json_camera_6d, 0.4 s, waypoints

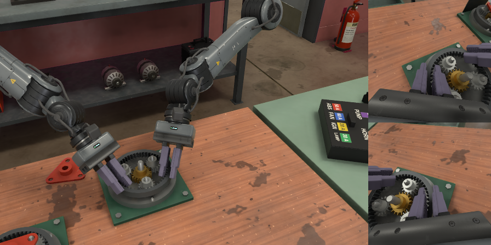R -146 147 808, 61 79 3, -60 49 -64, 16. L -40 123 839, -17 97 -20, -97 -14 18, 16. Base. Camera 658, 0 -80 -60
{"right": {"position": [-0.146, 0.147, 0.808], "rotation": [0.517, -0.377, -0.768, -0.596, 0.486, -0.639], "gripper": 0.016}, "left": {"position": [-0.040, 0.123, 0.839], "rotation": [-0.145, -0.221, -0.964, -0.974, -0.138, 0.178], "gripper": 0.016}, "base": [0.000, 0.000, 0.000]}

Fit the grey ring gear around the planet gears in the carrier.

{"right": {"position": [-0.147, 0.156, 0.814], "rotation": [0.517, -0.370, -0.772, -0.596, 0.492, -0.635], "gripper": 0.031}, "left": {"position": [-0.041, 0.132, 0.845], "rotation": [-0.145, -0.221, -0.964, -0.974, -0.137, 0.178], "gripper": 0.026}, "base": [0.000, 0.000, 0.000]}
